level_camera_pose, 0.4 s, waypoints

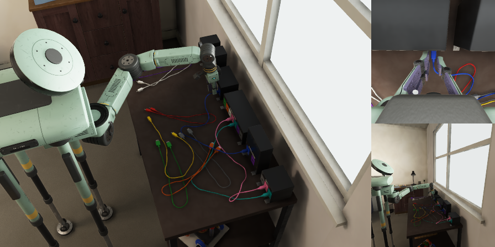R 100 1413 1386, 14 99 4, 29 -1 -96, 17. Base. Camera 1483, -2 77 64, 100 3 0
R525853596514599504529499404017 B500500500

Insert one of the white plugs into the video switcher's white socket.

R511847597513599507552499415017
